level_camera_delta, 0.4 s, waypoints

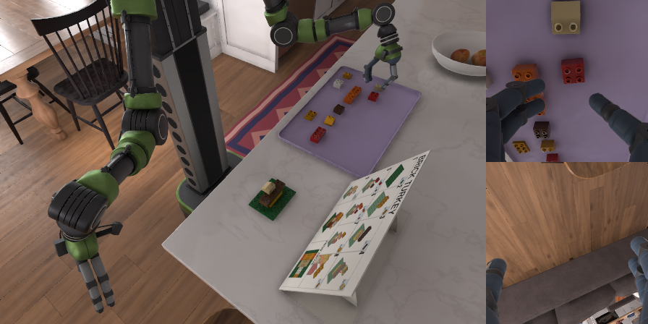R -383 689 228, -4 88 -48, 70 -32 -64, 126, tips 0 -75 146, 12 74 147, -12 74 147. L 458 790 999, -16 98 -14, 66 0 -75, 46, tips 0 32 145, 12 -31 147, -12 -31 146. Base. Camera 872, -5 78 62, 100 7 0

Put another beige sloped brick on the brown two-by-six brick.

R500500500i500500500m500500500 L548527550496481504499t500500501i500500500m500500500 B500500500
